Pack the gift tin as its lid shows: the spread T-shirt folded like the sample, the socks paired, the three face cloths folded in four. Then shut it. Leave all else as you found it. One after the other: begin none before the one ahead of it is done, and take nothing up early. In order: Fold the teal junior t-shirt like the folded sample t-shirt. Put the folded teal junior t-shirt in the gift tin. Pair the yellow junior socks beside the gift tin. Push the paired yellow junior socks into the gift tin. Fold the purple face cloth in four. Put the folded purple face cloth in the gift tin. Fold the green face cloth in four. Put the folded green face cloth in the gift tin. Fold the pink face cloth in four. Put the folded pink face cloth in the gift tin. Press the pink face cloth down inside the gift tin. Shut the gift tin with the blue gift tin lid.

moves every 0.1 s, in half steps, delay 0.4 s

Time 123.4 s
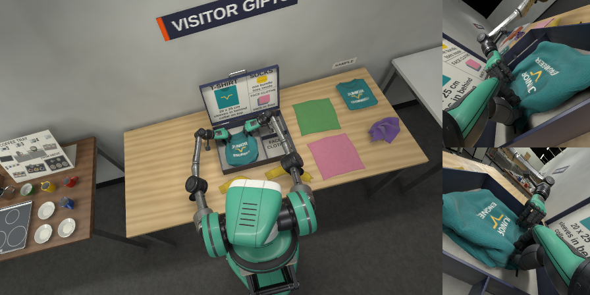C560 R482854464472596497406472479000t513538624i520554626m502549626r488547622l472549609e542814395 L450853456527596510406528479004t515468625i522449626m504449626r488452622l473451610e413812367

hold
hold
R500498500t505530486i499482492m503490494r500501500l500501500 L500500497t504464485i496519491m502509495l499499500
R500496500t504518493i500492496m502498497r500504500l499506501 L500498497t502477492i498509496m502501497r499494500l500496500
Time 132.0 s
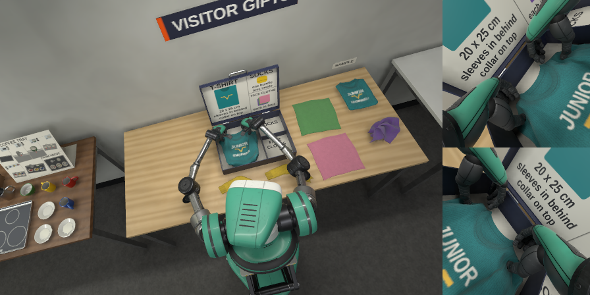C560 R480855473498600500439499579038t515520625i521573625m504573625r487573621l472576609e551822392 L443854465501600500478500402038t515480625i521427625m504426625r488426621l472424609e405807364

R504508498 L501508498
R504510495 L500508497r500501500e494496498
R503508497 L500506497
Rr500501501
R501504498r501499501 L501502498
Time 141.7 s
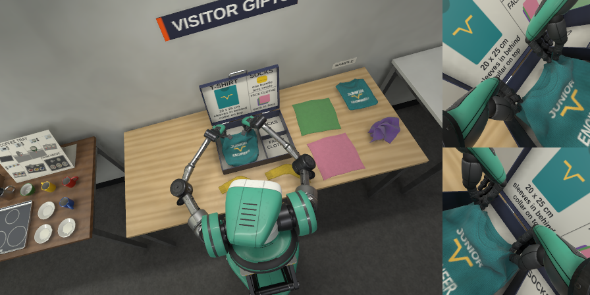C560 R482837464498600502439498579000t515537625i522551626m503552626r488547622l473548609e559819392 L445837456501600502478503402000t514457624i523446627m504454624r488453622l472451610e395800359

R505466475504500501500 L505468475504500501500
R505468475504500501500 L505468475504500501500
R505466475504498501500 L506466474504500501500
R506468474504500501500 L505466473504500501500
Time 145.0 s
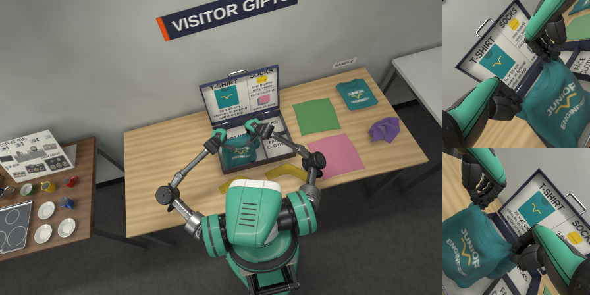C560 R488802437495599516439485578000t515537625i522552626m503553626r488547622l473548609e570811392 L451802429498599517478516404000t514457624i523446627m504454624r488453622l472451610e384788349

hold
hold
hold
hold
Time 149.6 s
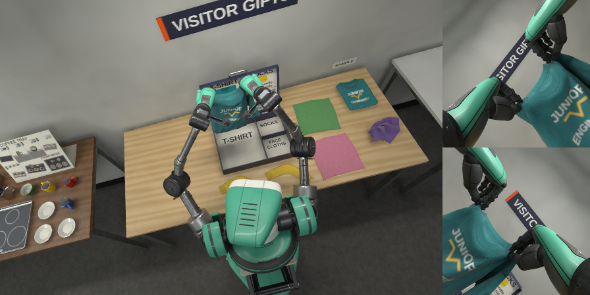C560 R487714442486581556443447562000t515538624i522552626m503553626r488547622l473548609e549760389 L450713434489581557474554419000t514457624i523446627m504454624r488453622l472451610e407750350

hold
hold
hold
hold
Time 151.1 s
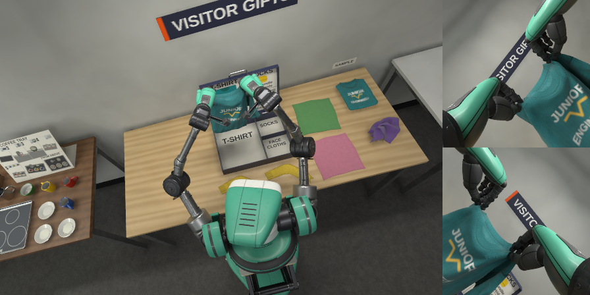C560 R486714442485581556443447562000t515538624i522552626m503553626r488547622l473548609e545760388 L449713433489581557474553419000t514457624i523446627m504454624r488453622l472451610e404750349

B497551499
B497555499
B497559499
B497563499
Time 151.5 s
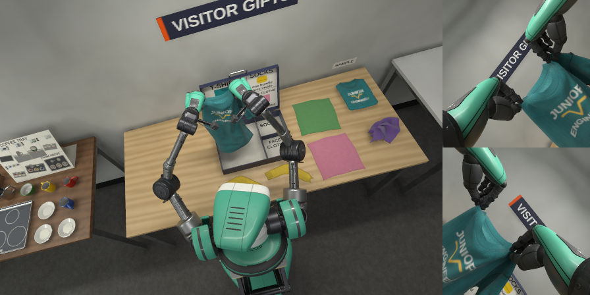C560 R471714437486581556443447562000t515538624i522552626m503553626r488547622l473548609e530760383 L434713429489581557474553419000t514457624i523446627m504454624r488453622l472451610e388750344

B496565499
B496565500
B496565500
B497564499
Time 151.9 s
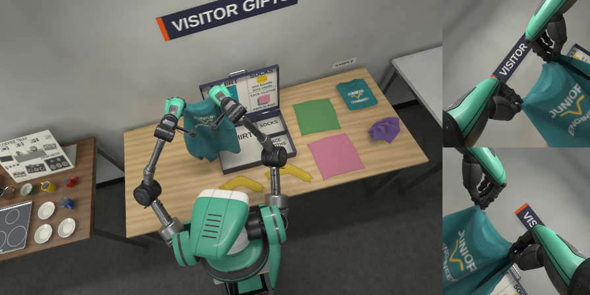C560 R448714431486581556443447563000t515538624i522552626m503553626r488547622l473548609e506760377 L411713423489581557474553420000t514457624i523446627m504454624r488453622l472451610e364750338

B497562499
B497558499
B497554499
B497550499
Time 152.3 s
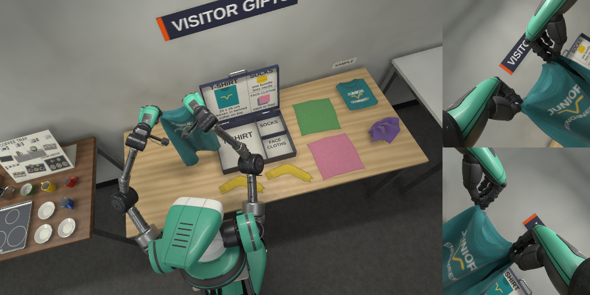C560 R421713423486581557443447563000t515538624i522552626m503553626r488547622l473548609e480760369 L384713415489581558474554420000t514457624i523446627m504454624r488453622l472451610e338750331

B498544500
B498538500
L504500501 B498531500
B499524499
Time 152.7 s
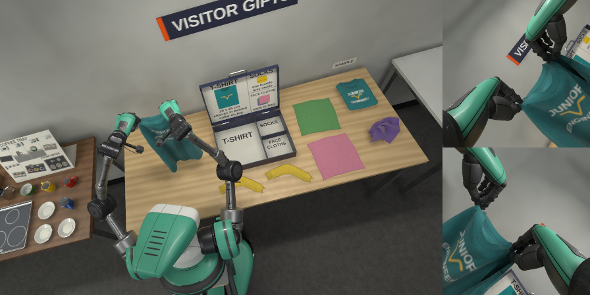C560 R398714417486581557443447563000t515538624i522552626m503553626r488547622l473548609e458760363 L361713409490581558474554420000t514457624i523446627m504454624r488453622l472451610e316750325

B500515500
B500508500
hold
hold
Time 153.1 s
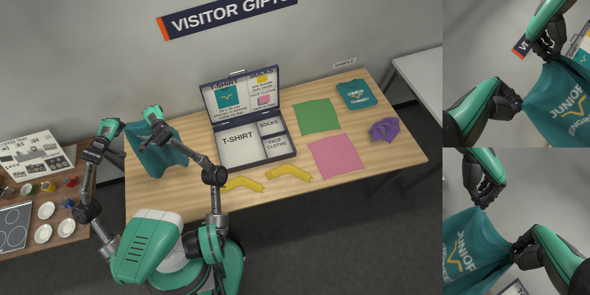C560 R383714413487581557443447563000t515538624i522552626m503553626r488547622l473548609e445760359 L346713405490581558474554420000t514457624i523446627m504454624r488453622l472451610e302750322

hold
hold
hold
hold
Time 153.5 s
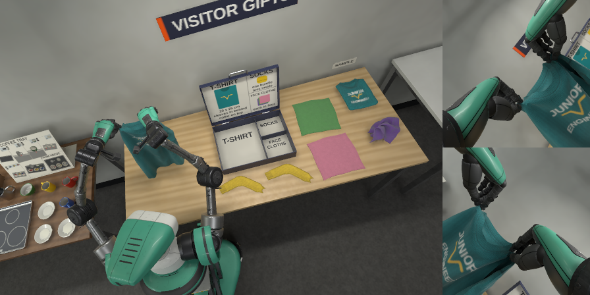C560 R381714413486581557443447563000t515538624i522552626m503553626r488547622l473548609e443760359 L344713405490581558474554420000t514457624i523446627m504454624r488453622l472451610e300750321

hold
hold
hold
hold
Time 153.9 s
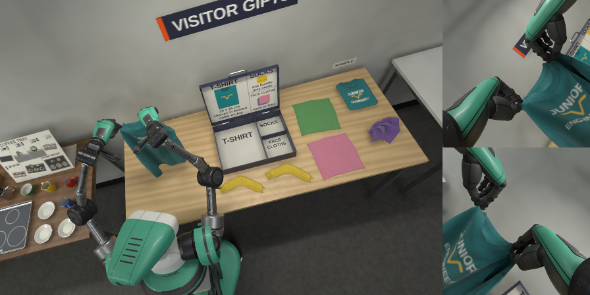C560 R381714413486581557443447563000t515538624i522552626m503553626r488547622l473548609e443760359 L344713405490581558474554420000t514457624i523446627m504454624r488453622l472451610e300750321

hold
hold
hold
hold
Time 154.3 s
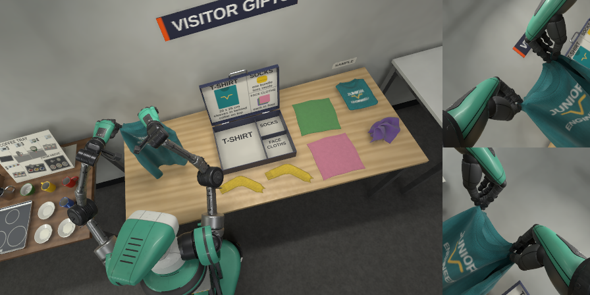C560 R381714413486581557443447563000t515538624i522552626m503553626r488547622l473548609e443760359 L344713405490581558474554420000t514457624i523446627m504454624r488453622l472451610e300750321

hold
hold
hold
hold
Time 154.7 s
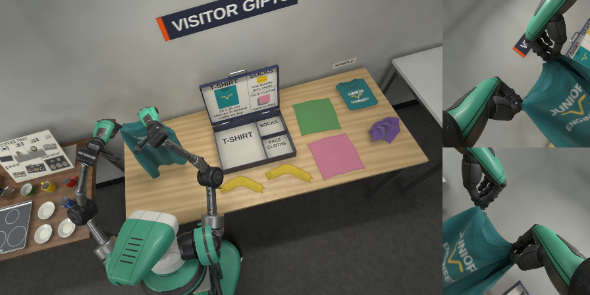C560 R381714413486581557443447563000t515538624i522552626m503553626r488547622l473548609e443760359 L344713405490581558474554420000t514457624i523446627m504454624r488453622l472451610e300750321

hold
hold
hold
hold
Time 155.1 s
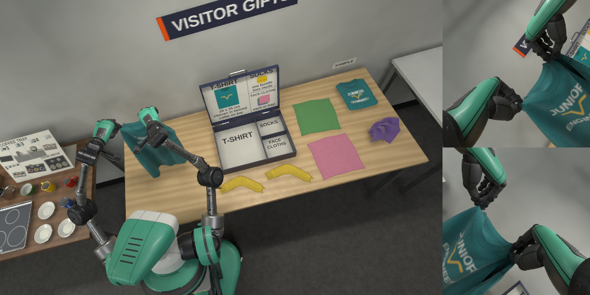C560 R381714413486581557443447563000t515538624i522552626m503553626r488547622l473548609e443760359 L344713405490581558474554420000t514457624i523446627m504454624r488453622l472451610e300750321

hold
hold
hold
hold
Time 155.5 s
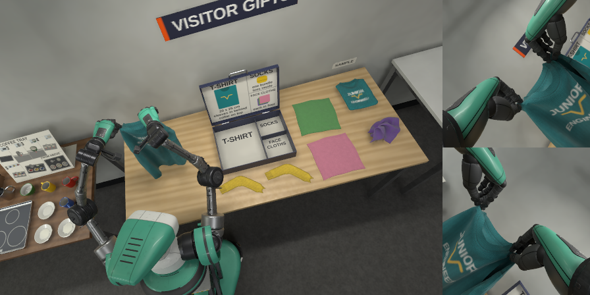C560 R381714413486581557443447563000t515538624i522552626m503553626r488547622l473548609e443760359 L344713405490581558474554420000t514457624i523446627m504454624r488453622l472451610e300750321

hold
hold
hold
hold
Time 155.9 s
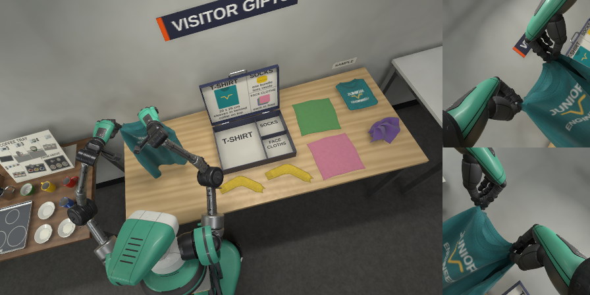C560 R381714413486581557443447563000t515538624i522552626m503553626r488547622l473548609e443760359 L344713405490581558474554420000t514457624i523446627m504454624r488453622l472451610e300750321

hold
R498500506 L498500506
R496500515502500501500 L496500515502500501500
R492500525504500501500 L492500525504500501500
R490502531504500501500 L490502531
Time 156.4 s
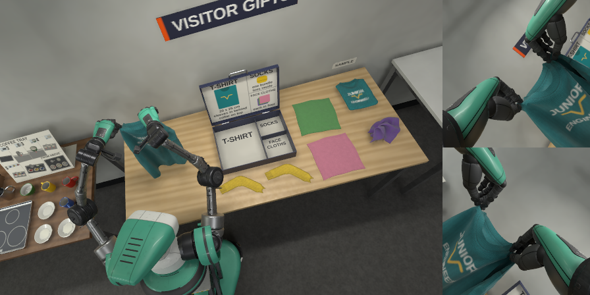C560 R381714413486581557443447563000t515538624i522552626m503553626r488547622l473548609e443760359 L344713405490581558474554420000t514457624i523446627m504454624r488453622l472451610e300750321

R488504537504500501500 L488504537504500501500
R486504538506500502500 L486506538507498501500
R487506541507500501500 L488506539507498501500
R488506539507500501500 L488506539507500501500
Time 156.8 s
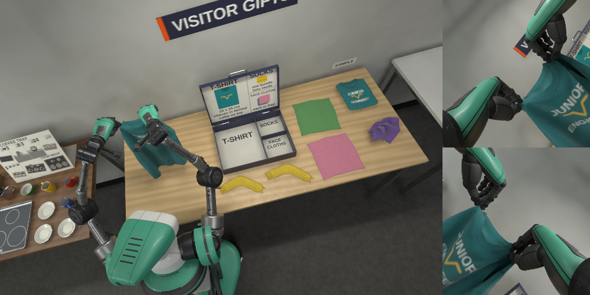C560 R380714418486580558444445562000t515538624i522552626m503553626r488547622l473548609e441760359 L343713410489580559473555421000t514457624i523446627m504454624r488453622l472451610e301751322

R488508539506500502500 L488508539
R486510538506498502500 L486508538504498501500
R488510539507500501500 L488508537507498501500
R489510538507500501500 L488510537507500501500
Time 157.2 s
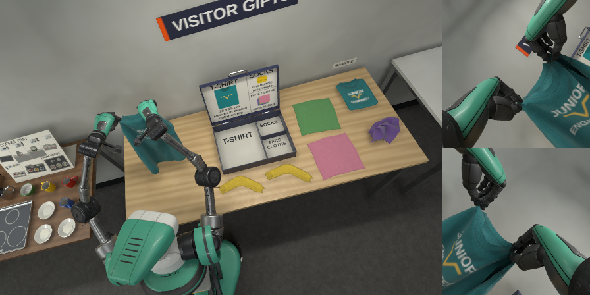C560 R377715426485578561444442559000t515538624i522552626m503553626r488547622l473548609e439761360 L340715418488577562473558423000t514457624i523446627m504454624r488453622l472451610e303753325

R488510537507500501500 L488514539507500501500
R488514539507500504500 L488514539509500502500
R488518542507500504500 L488518542509500502500
R488520545509500502500 L488520542507500501500e504510511
